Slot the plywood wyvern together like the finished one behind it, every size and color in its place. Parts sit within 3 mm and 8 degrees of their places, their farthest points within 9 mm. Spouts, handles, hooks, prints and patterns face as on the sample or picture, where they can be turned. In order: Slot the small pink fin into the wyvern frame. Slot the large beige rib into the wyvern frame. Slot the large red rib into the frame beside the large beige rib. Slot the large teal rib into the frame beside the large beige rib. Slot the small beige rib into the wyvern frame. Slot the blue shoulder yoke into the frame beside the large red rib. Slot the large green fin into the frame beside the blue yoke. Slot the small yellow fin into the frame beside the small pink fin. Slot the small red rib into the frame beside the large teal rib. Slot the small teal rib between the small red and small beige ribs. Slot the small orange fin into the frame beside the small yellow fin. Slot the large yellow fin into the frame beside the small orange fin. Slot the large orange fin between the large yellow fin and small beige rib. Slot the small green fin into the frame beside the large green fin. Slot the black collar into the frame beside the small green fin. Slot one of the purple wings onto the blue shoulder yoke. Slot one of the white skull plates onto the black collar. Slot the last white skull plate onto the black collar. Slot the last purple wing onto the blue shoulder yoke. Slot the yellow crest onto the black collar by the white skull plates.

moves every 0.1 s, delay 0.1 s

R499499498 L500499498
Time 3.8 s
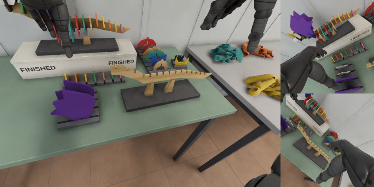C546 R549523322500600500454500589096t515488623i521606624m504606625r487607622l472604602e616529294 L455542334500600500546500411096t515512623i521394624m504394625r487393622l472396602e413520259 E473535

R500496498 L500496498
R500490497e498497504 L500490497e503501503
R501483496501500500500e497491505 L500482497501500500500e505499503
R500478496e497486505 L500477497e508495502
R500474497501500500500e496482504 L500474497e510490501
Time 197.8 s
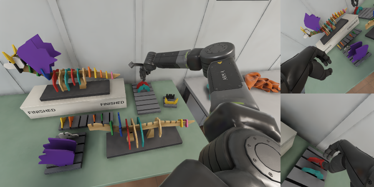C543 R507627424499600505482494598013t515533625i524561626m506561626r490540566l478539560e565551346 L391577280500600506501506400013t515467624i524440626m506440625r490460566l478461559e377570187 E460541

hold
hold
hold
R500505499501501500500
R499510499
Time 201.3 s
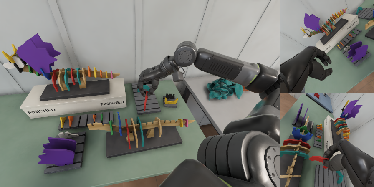C543 R509594348493600502401493512000t515539624i523555625m508555625r490542556l478542551e606560317 L391576280500600506501506400013t515467624i524440626m506440625r490460566l478461559e376570188 E460541

R500504458499482499500e505506493
R500511464499483500500
R500521475499485500500i498490496r500501500
R500528485499487500500
R500527493499492500500
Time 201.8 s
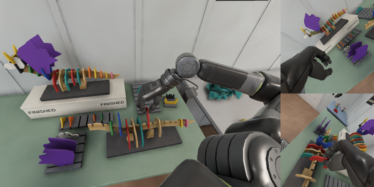C543 R509602331494600499402494482000t515539624i523555625m508555625r490542556l478542551e608562315 L391577280500600506501506400013t515467624i524440626m506440625r490460566l478461559e376570188 E460541

R500521498500497500500
R499511500
R499503500
hold
hold
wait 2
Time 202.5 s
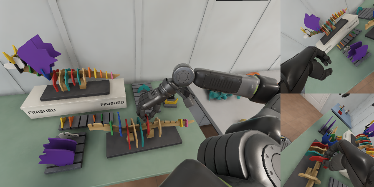C543 R509608331494600499402494480000t515539624i523555625m508555625r490543556l478542551e608561315 L391577280500600506501506400013t515467624i524440626m506440625r490460566l478461559e376570188 E460541

R500500501
hold
Rm497488494
hold
hold
R499501499i499490496m500490495
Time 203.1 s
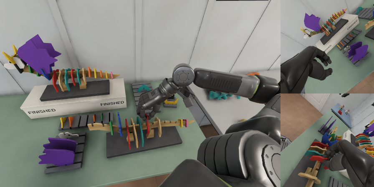C543 R509608331494600499402494480000t515539624i523555625m504554625r490543556l478542551e608561315 L391577280500600506501506400013t515467624i524440626m506440625r490460566l478461559e376570188 E460541

R498503498
R499504498
R499505499
R500505500
R499504500
